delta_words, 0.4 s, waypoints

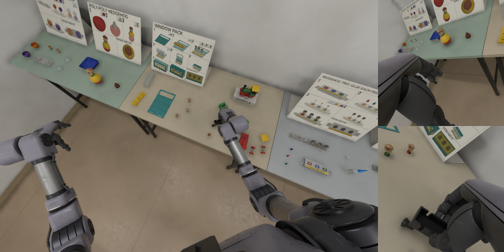R 200 822 353, 0 100 1, -16 -1 99, 24, tips 15 25 124, 22 64 126, 5 64 125, -12 42 56, -28 39 51. L -553 632 193, 0 100 0, 36 0 -93, 96, tips 15 12 123, 26 -105 124, 5 -106 125, -16 -106 122, -40 -102 103. Base. Camera 882, 0 93 36, 100 0 0

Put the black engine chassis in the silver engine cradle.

R right 49 up 2 near 57 cw 25 tipright 1 close 15t504534486i498480493m500483492r500499500l500500501 L right 0 tipaway 0 B500500500
